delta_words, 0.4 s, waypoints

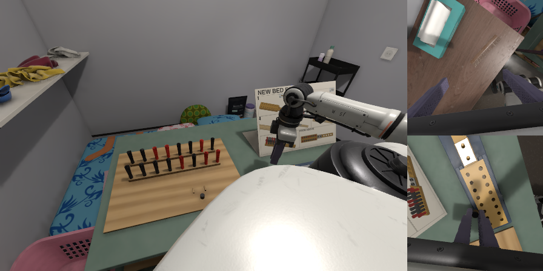R 268 465 450, -1 100 0, -32 0 -95, 15. L -566 270 -161, 0 100 0, 57 0 82, 128. Base. Head -55 38. Camera 1314, 0 62 79, 100 0 0

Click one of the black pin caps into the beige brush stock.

R right 115 up 4 ccw 25 tipright 1 close 14 L right 0 tipaway 0 B500500500
